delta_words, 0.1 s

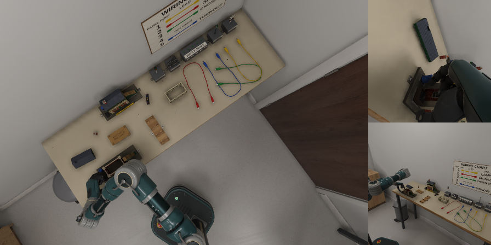R -401 1240 -154, 40 84 37, -58 -8 81, 32, tips 15 14 124, 15 80 125, 7 43 74, -10 42 63, -22 40 59. Base. Camera 1277, 0 99 10, 100 0 0

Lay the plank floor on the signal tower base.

R right 4 up 33 away 10 tipnear 2 cw 1 tipleft 2 open 16t500489500i500511500m500500500r500500501l500500500 B500500500
